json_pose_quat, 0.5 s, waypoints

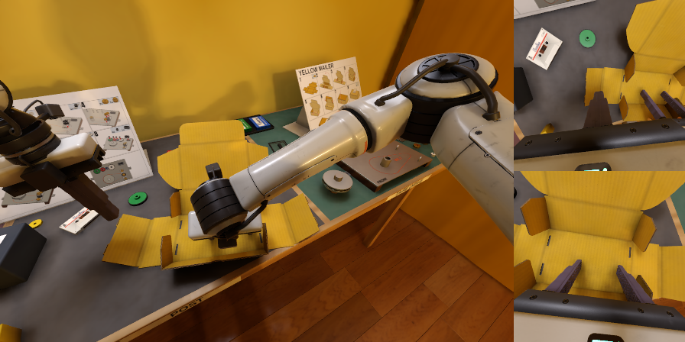R 433 3 18, 42 -1 -91, -2 -100 0, 85. L 457 247 123, 3 -16 -99, 22 -96 16, 0. Base. Camera 151 -15 457, 75 -13 -65, -17 -99 0
{"right": {"position": [0.433, 0.003, 0.018], "rotation": [0.002, 0.976, -0.012, 0.217], "gripper": 0.085}, "left": {"position": [0.457, 0.247, 0.123], "rotation": [0.082, 0.990, 0.112, 0.007], "gripper": 0.000}, "base": [0.000, 0.000, 0.000]}

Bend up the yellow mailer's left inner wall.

{"right": {"position": [0.433, 0.001, 0.003], "rotation": [0.001, 0.978, -0.013, 0.208]}, "left": {"position": [0.456, 0.173, 0.128], "rotation": [0.128, 0.856, 0.497, -0.069], "gripper": 0.087}}
